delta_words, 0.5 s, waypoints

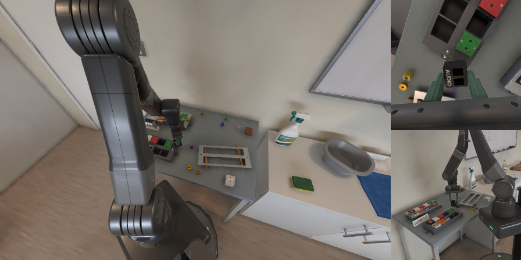R -99 631 465, 0 100 0, -28 0 96, 41. Base. Head -43 50. Camera 737, 0 76 64, 100 0 0

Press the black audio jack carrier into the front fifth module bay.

R left 68 down 4 near 40 cw 29 close 11 B500500500
